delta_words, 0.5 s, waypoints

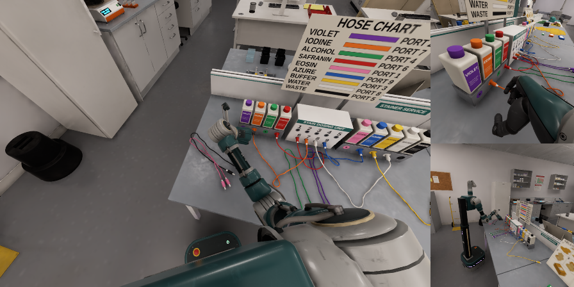R 125 612 466, 2 86 51, 100 1 -4, 32, tips 15 15 111, 15 80 112, 6 43 74, -10 40 66, -21 39 60. Base. Head -15 56. Camera 1514, 0 83 56, 100 0 0

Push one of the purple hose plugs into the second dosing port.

R right 54 up 21 near 42 tipnear 1 ccw 35 tipright 1 open 8t500493506i500504505m500500500r500500499l500500500 B500500500
